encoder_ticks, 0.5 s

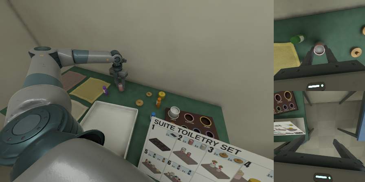R joints 20 129 -9 120 129 -83 18, 342 -495 374, 0 0 -100, 0 -100 0, 128. L joints 89 73 -100 106 -93 79 -135, 524 486 55, 0 0 -100, 21 -98 0, 45. Torso joints 675. Base. Head 34 46. Camera 120 46 601, 57 39 -72, 57 -82 0
2273,3517,1942,3418,3514,1100,2251,128,3056,2878,910,3250,985,2945,514,45,675,0,0,2048,2440,2569

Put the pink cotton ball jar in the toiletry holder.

2272,3517,1942,3418,3513,1100,2251,128,3133,2848,975,3302,1048,3070,591,39,675,0,0,2048,2438,2569
